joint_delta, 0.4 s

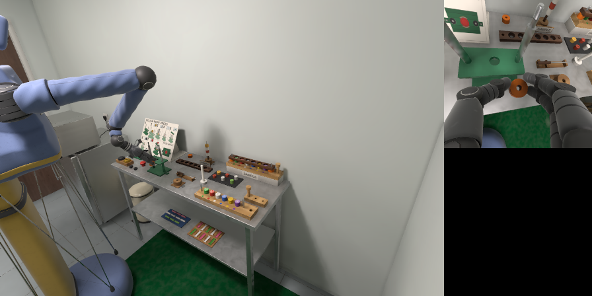R joints 95 10 -138 127 -74 -56 -65, 618 -92 980, 64 -9 -77, 9 -98 19, 25, tips 0 -25 176, 15 19 176, -15 28 179. Torso joints 911. Base. Camera 197 -1514 1702, 53 73 -43, 79 -61 -8

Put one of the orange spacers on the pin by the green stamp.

R521555484470481575582485t500506498i500500501m500489498 B500500500
